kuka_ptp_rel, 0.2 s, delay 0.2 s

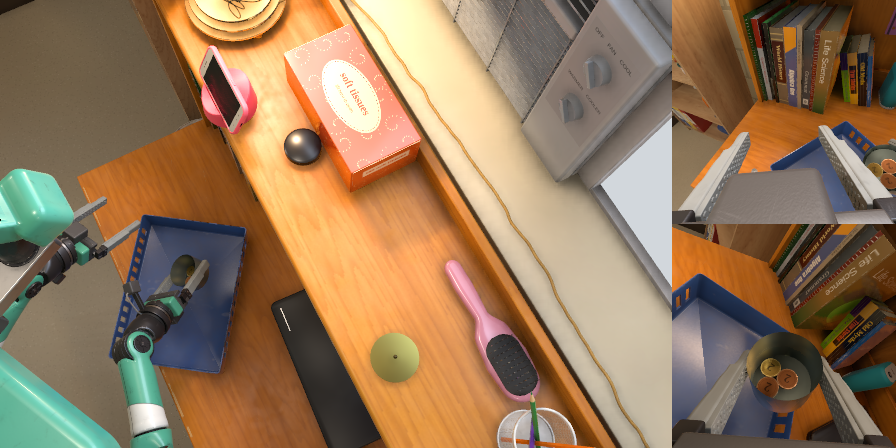R joints -52 -6 94 136 46 19, 337 41 155, 80 22 -55, 54 -68 50, 70. L joints 0 -26 136 0 -53 0, 335 200 268, 84 0 -54, 0 -100 0, 80. Torso joints 403. Base. Camera 241 -416 1550, 25 17 -95, 57 -82 0

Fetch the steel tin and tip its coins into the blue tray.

R: PTP_REL {A1 -0.05, A2 1.71, A3 -6.36, A4 -4.90, A5 -2.42, A6 -7.97}
R: GRIP(60.0)
L: PTP_REL {A1 0.04, A2 0.01, A3 0.00, A4 0.04, A5 -0.01, A6 -0.05}
